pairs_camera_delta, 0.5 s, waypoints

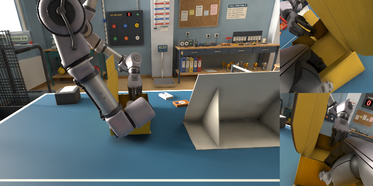R -56 115 698, -28 68 68, 11 -68 73, 5, tips 18 44 123, 21 57 124, 5 71 125, -11 40 66, -27 38 59. L -40 35 918, 5 92 38, 0 -38 92, 3, tips 14 -38 123, 21 -56 125, 5 -56 124, -12 -43 56, -28 -40 51. Base. Camera 401, -4 -94 -35

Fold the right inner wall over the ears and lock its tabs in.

R: position x=+0 y=+4 z=+1 rotation rx=-0.3 ry=-0.1 rz=+0.4 grip=-5 thumb thumb_x=+3 thumb_y=+12 thumb_z=-5 index index_x=-1 index_y=-14 index_z=-6 middle middle_x=+0 middle_y=+0 middle_z=+0 ring ring_x=+0 ring_y=+0 ring_z=+0 little little_x=+0 little_y=+0 little_z=+1 | L: position x=+0 y=+9 z=+3 rotation rx=-4.9 ry=+0.2 rz=+0.4 grip=-3 thumb thumb_x=+6 thumb_y=-35 thumb_z=-19 index index_x=-1 index_y=+17 index_z=-8 middle middle_x=+0 middle_y=+15 middle_z=-9 ring ring_x=+0 ring_y=+0 ring_z=+0 little little_x=+0 little_y=+0 little_z=-1 | base forward=+0 left=+0 turn_left=+0.0
